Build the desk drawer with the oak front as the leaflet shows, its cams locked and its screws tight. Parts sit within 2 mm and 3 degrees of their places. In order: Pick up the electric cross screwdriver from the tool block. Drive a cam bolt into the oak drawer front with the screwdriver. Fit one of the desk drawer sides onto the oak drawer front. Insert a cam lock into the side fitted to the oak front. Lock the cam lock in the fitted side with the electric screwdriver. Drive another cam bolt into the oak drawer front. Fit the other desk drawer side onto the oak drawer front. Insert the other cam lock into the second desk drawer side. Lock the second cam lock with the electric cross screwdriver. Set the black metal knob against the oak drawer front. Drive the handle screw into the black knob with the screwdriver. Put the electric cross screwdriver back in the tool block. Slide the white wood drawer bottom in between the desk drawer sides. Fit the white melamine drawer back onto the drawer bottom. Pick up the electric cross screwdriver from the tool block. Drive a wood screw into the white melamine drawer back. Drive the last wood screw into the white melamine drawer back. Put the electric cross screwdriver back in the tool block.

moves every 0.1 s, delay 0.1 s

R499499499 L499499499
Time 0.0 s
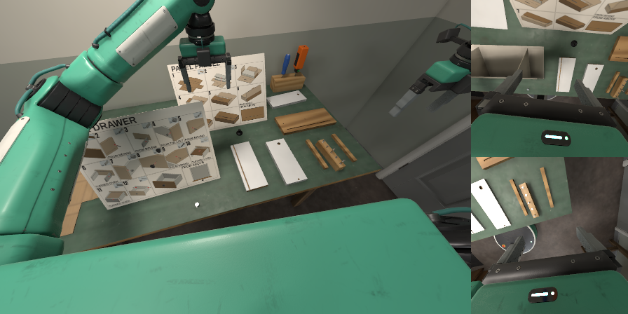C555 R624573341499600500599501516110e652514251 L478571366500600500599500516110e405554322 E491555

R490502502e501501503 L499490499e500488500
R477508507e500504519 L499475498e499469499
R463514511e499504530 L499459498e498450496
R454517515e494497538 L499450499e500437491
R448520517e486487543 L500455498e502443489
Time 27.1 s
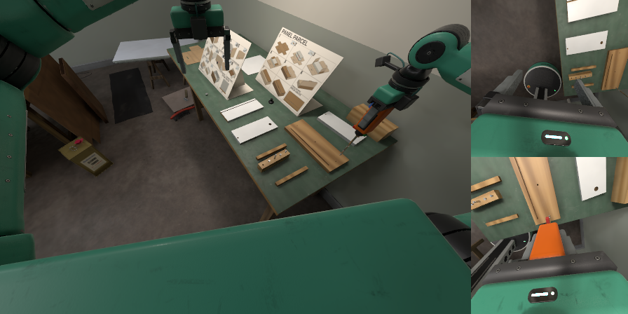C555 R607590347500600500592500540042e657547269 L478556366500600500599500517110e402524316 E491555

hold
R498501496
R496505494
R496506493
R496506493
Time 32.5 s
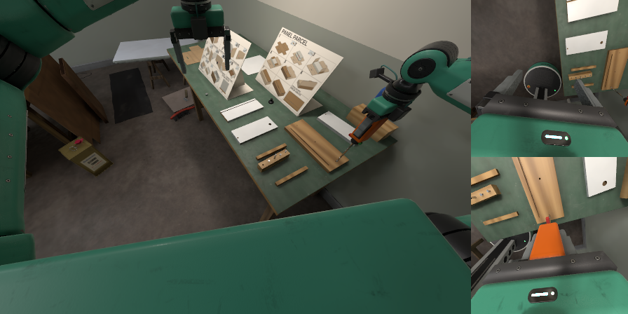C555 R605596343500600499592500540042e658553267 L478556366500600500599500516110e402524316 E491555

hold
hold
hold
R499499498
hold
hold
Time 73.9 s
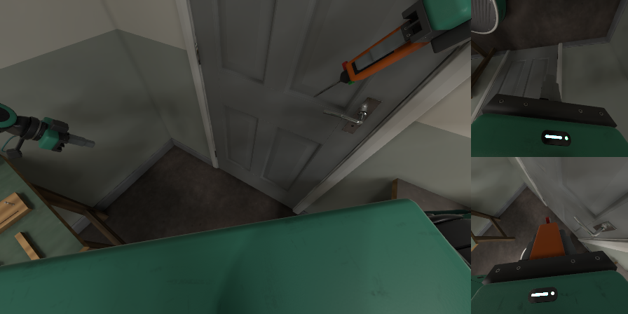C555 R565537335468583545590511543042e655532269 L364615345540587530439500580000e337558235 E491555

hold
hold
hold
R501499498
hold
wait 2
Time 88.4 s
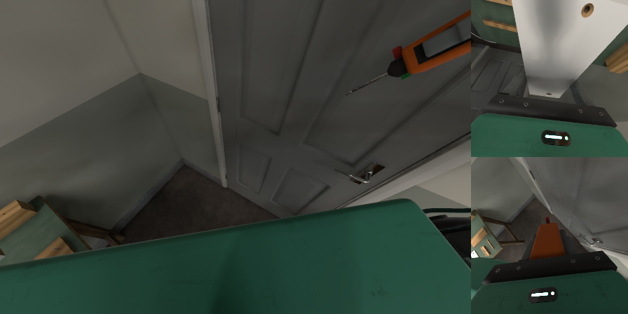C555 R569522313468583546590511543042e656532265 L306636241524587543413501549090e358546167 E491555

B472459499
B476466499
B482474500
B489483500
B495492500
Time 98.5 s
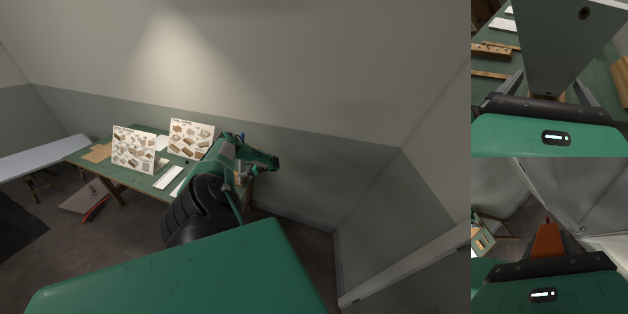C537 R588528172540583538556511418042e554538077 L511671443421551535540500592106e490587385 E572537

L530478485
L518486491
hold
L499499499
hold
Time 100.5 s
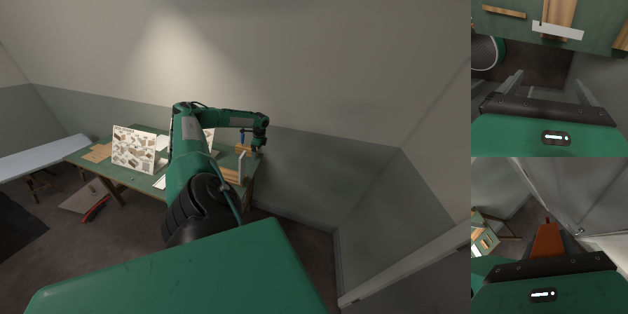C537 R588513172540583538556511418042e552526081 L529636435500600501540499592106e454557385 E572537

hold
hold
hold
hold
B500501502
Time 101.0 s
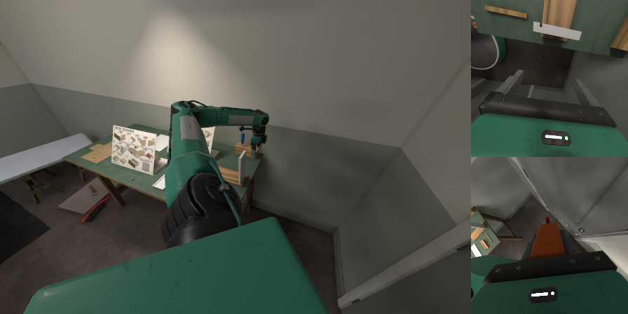C537 R588513172540583538556511418042e551526080 L529634435500600500540500592106e453556385 E572537

B501505509
B502510520
B503516531
B504521541
B505526549
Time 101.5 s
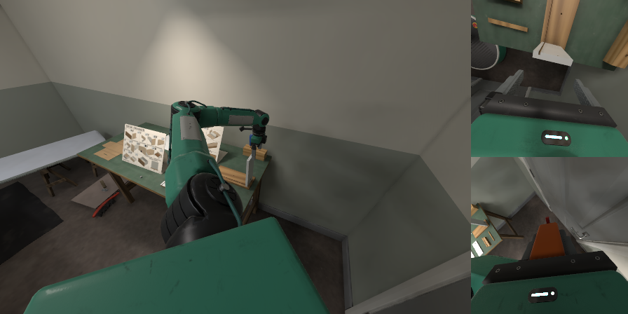C537 R588513172540583539556511418042e551526082 L529634435500600500540499592106e453557386 E572537

B505529557
B505533565
L498499500500500500500 B506536571
B506539576
B506540578
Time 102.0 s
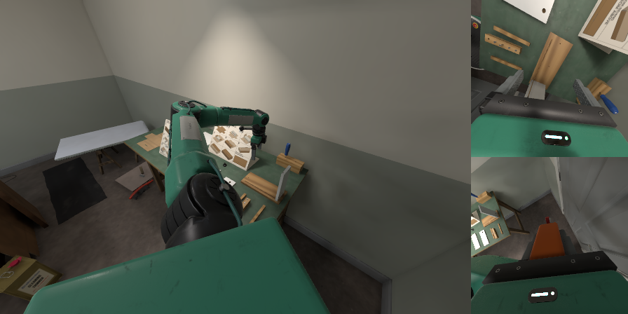C537 R588513172540583539556511418042e547526077 L529634435500600500540500592106e458557384 E572537

L499500500 B506541580
B506541580
B506540579
B506539576
B506536570
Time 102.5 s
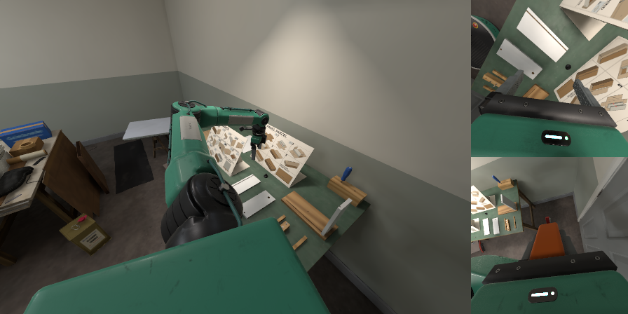C537 R588513172540583538556511418042e547526076 L529635435500600500540500592106e458556383 E572537

B505534566
B505530559
B504526551
B504521542
B503516531
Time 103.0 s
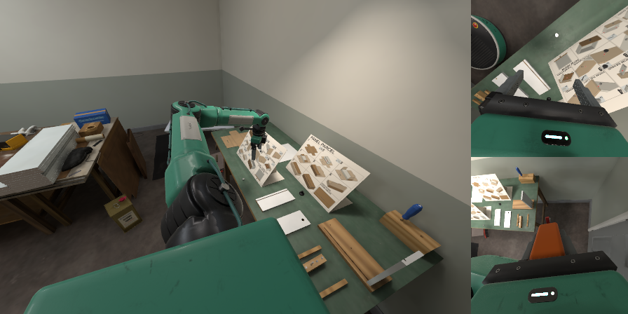C537 R588513172540583538556511418042e549526077 L529635434500600500540500592106e456556383 E572537

B502511521
B501505510
hold
hold
hold
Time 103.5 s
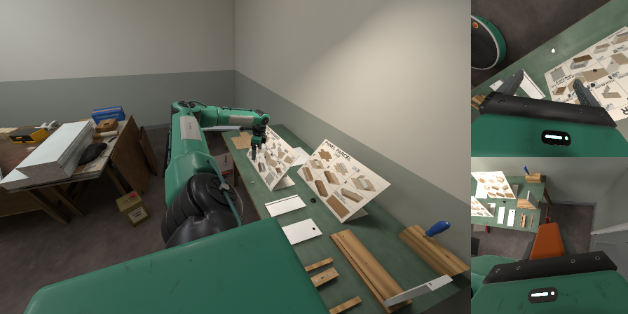C537 R588513172540583538556511418042e552527080 L529634434500600500540500592106e454556384 E572537

hold
hold
hold
hold
hold
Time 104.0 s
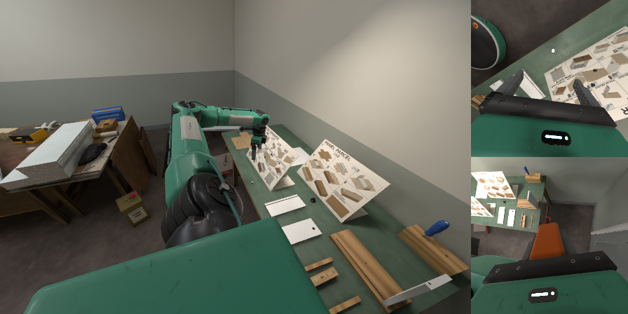C537 R588513172540583538556511418042e551526080 L529635435500600500540500592106e454557384 E572537

L503501499502508500500
L507505501504517501500
L510508502505525502500
L511508503506531502460
L511509502506534502460
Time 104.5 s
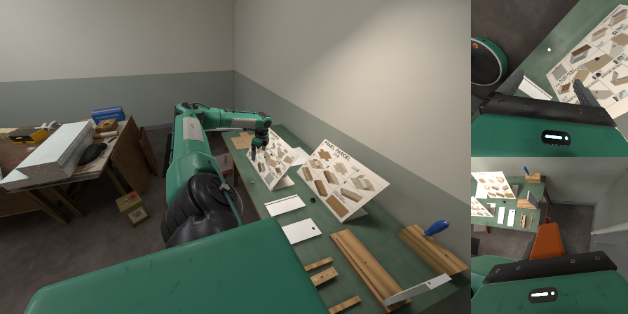C537 R588513172540583538556511418042e551526080 L533637436499600506564496577102e456558385 E572537

L512510501506535503460
L512511501506535504460
L512512501506534504473
L511512500506534504500
L511512500506534505500
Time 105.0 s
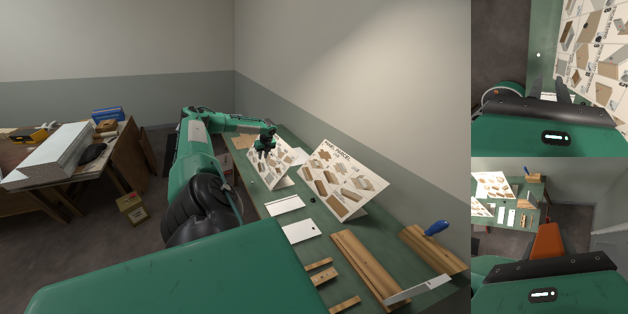C537 R588513172540583538556511418042e551526080 L540644437500599517598497521026e460562386 E572537

L510513499506534506500
L510514498506534506500
L508513498506534506500
L508513498506534506500
L507514498506534507500
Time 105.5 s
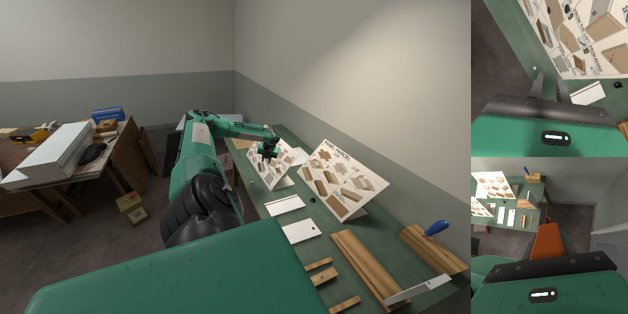C537 R588513172540583538556511418042e551526080 L545651437502597526593507464026e463565387 E572537

L506514498506534508500
L505514498507534508500
L503514498507533508500
L502514498507533509500
L501514498507533510500
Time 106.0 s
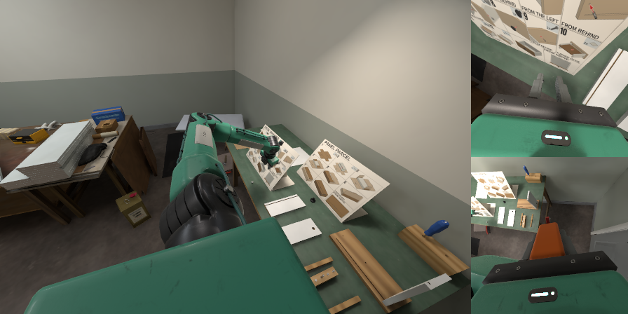C537 R588513172540583538556511418042e551526080 L548660436508593535546527416026e465568387 E572537

L500514498508533510500
L498513499508533510500
L496512499508532511500
L494512499509532511500
L493512500509532512500
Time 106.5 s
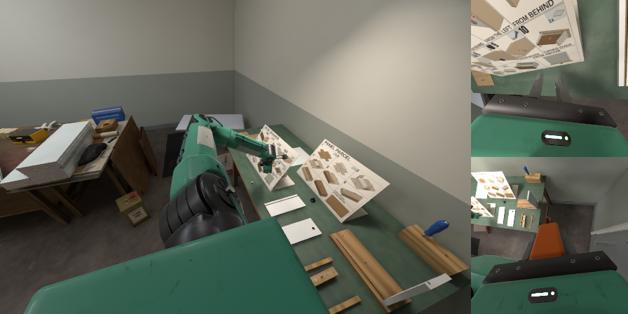C537 R588513172540583538556511418042e551526080 L548668436513590542483543411026e465570387 E572537

L492511501510531513500
L490511501510531513500
L488510501510531513500
L486509502511530514500
L484508503511530515500
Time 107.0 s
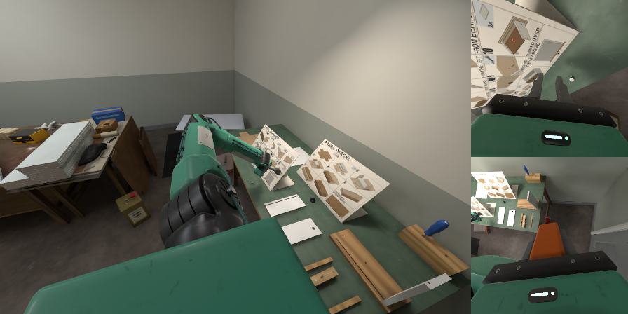C537 R588513172540583538556511418042e551526080 L543674436518586549428545447026e463570387 E572537

L483506504511529516500
L481506504512528517500
L480505504512528517500
L479504505512528517500
L479504505512526518500
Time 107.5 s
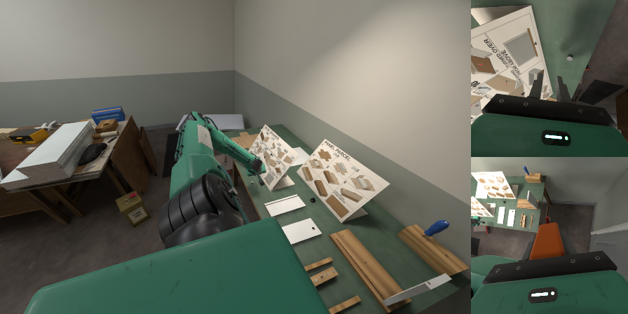C537 R588513172540583538556511418042e551526080 L534678438520581555403526497026e461568386 E572537

L481507505512525518500
L485515504508516512500
L491521502
L496516500
hold
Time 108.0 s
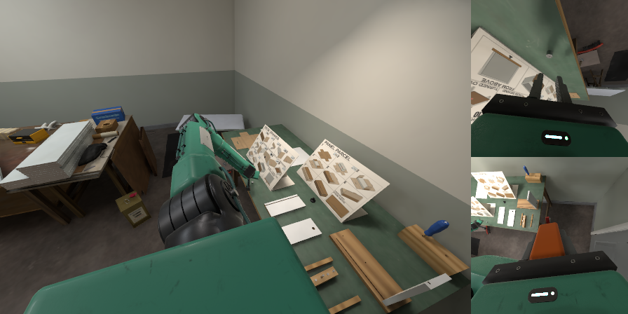C537 R588513172540583538556511418042e551526080 L526686441521577561405500533026e461570386 E572537

hold
L498498499
L499498499500499500500
L500499499497492499500
L502499499493483498500
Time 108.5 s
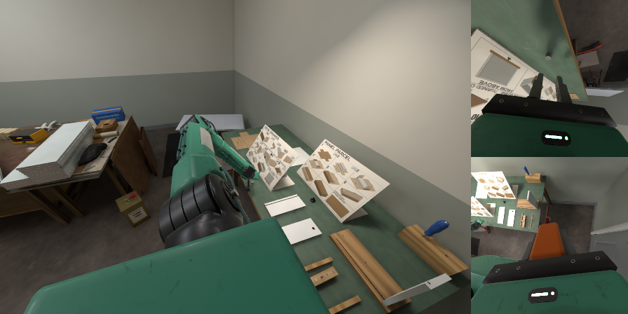C537 R588513172540583538556511418042e552526081 L526686441520577561405500531026e461571386 E572537

L502498500490475498500
L502498499489469498500
L501498497490465499500
L501498497492464500500
L500497498495464501500
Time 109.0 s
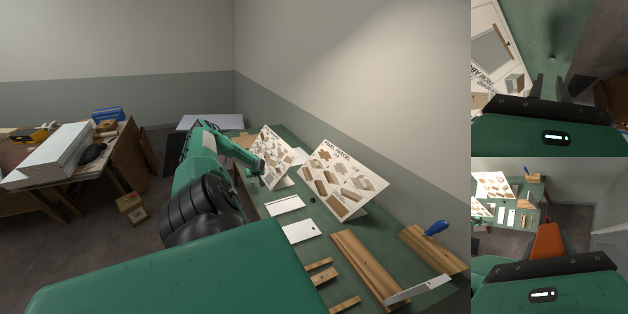C537 R588513172540583538556511418042e551526080 L527686441492586550403505477026e466575387 E572537

L500497497496464502500
L500497497498465503500
L501497497500465504500
L502497497503465506500
L502497497504466507500
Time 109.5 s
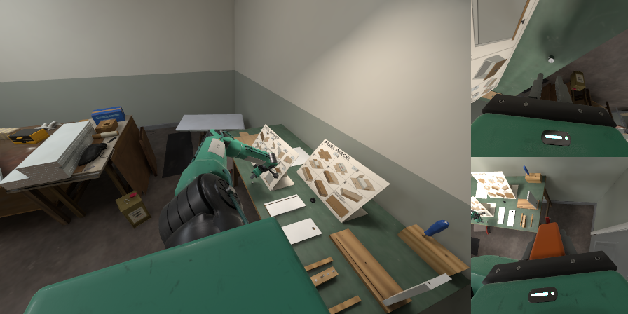C537 R588513172540583538556511418042e551526080 L527685440461587530438499421026e478585386 E572537

L501501498504473506500
L500505498503483505500e526513494
L500504499502492503500
L499500500
hold
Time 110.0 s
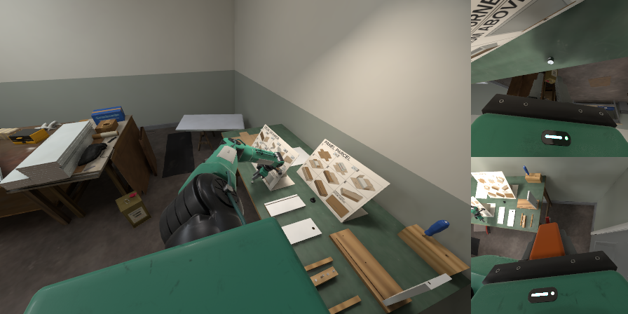C537 R588513172540583538556511418042e551526080 L528686439445582518470500405026e492594383 E572537

hold
hold
hold
hold
L500499500
hold
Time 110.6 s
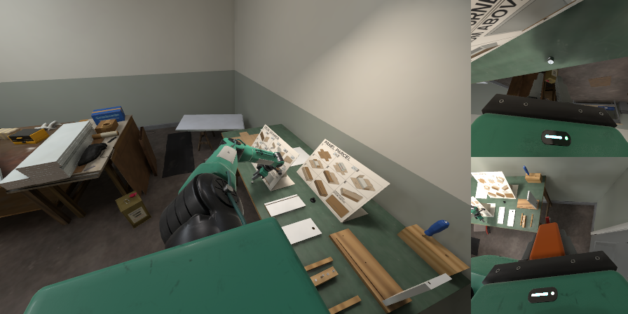C537 R588513172540583538556511418042e551526080 L528686439445582518469500405026e492594383 E572537

hold
hold
L495509501500502499500
L492518502500503499500
L492521502500503500500
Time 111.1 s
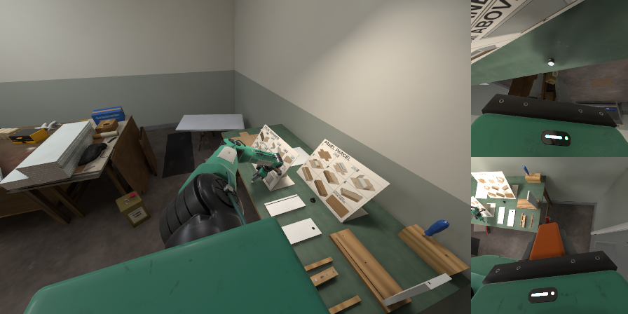C537 R588513172540583538556511418042e551526081 L527689440446582519468500405026e492594383 E572537

L493519501500503500500
L496514500
L498509500
L499505499
L499501499
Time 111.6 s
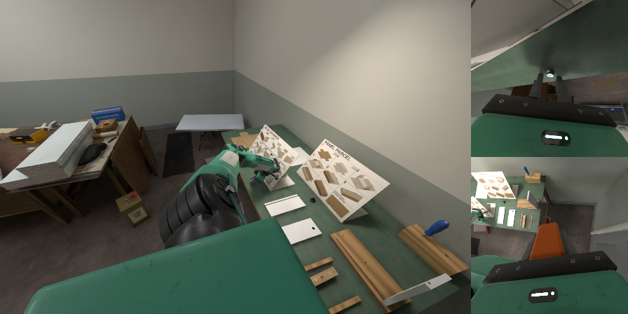C537 R588513172540583538556511418042e551526080 L525697440446582520465500406026e494599381 E572537

hold
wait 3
L499500499
L499501499
L500502499
hold
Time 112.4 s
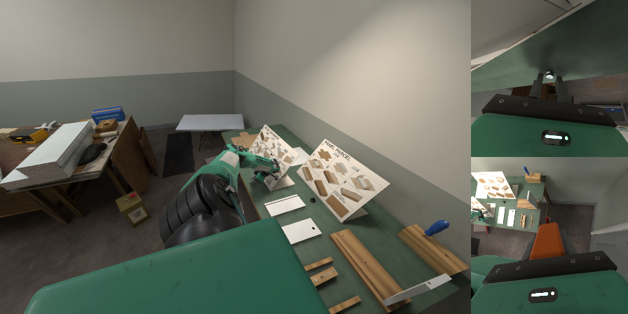C537 R588513172540583538556511418042e551526080 L525698440447582521465500406026e495600380 E572537

L500501499
L499501500
L499502500
L499502500
L499499500
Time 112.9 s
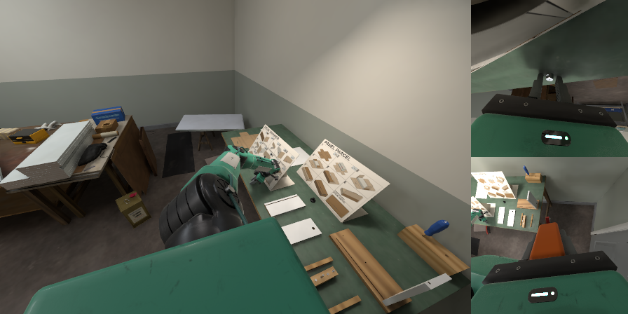C537 R588513172540583538556511418042e551526081 L525699440447582520465500406026e496601380 E572537

hold
hold
hold
hold
hold
L498496499
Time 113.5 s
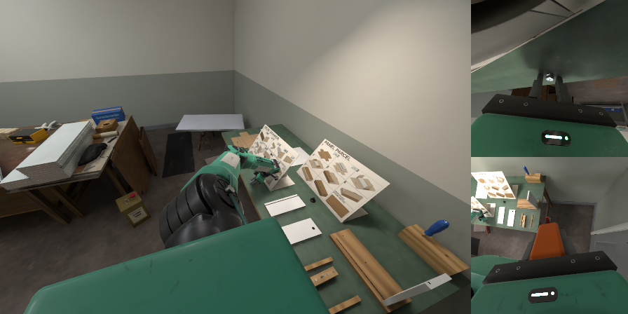C537 R588513172540583538556511418042e551526081 L525699440447582521465500406026e496601380 E572537

L498493499499501500492
L498494499
L500497499500500500492
hold
L500499499500500500494
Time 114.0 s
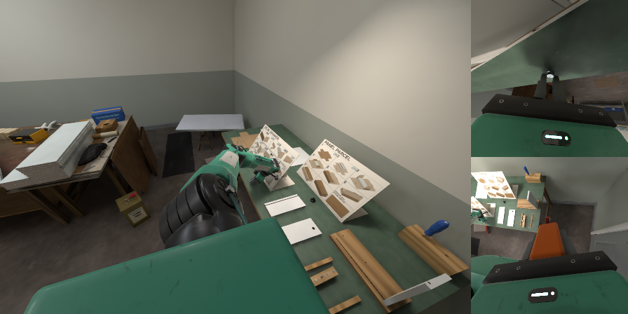C537 R588513172540583538556511418042e551526080 L525697440446582520464500407013e494600381 E572537

L499499499
hold
hold
hold
L500491499
L502482499
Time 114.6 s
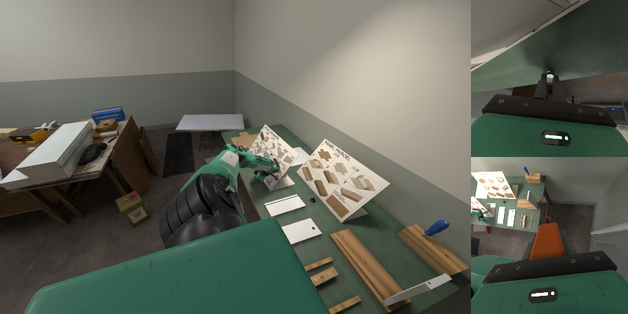C537 R588513172540583538556511418042e551526080 L525697440446582520464499407013e494599381 E572537

L507473497
L510470495
L507479496501499500500
hold
L499499499
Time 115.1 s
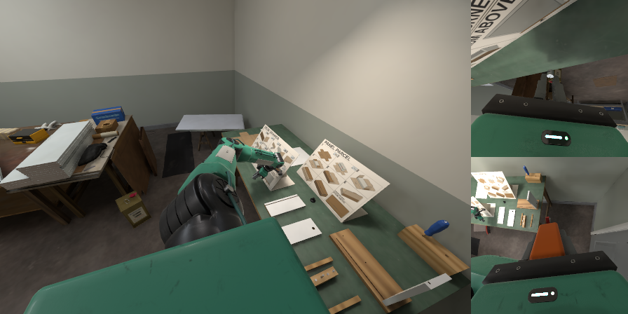C537 R588513172540583538556511418042e551526081 L529686439446582521465500406013e491593384 E572537

hold
R498496499 L499497500
R498484498 L499485500
R498471498 L499470499
R498464499 L499455500
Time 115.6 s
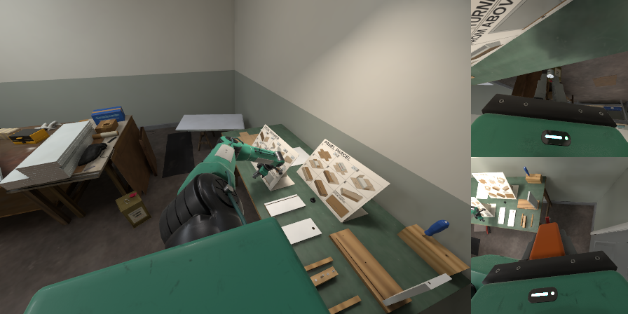C537 R588509172540583538556511418042e550524081 L528682439446582521465501406013e489592384 E572537

R498466500 L499447500
R499479499 L499443500
L499442499
L499442499
L499444499
